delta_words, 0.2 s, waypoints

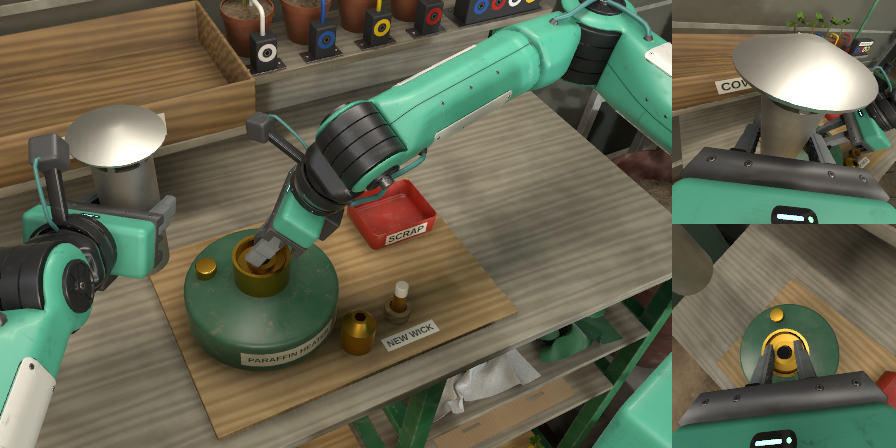R -51 626 562, -50 86 10, 21 1 98, 28. L -175 509 507, 13 43 89, 99 0 -15, 57. Camera 763, 5 72 69, 100 -6 0

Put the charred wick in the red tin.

R right 1 close 19 L right 0 tipaway 0 close 10
